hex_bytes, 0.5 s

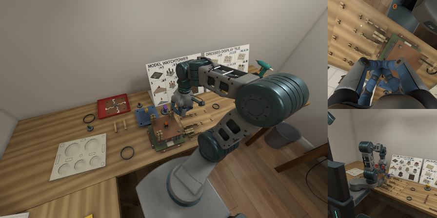R 91 539 434, 0 100 0, -100 0 -8, 4, tips 0 -12 156, 12 0 156, 0 11 156, -12 0 156. Base. Camera 706, 0 76 65, 100 0 0

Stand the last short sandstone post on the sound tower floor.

98059FA977F37F5C49FFF8007CE82384E80082F80084C8327B080082F800800800
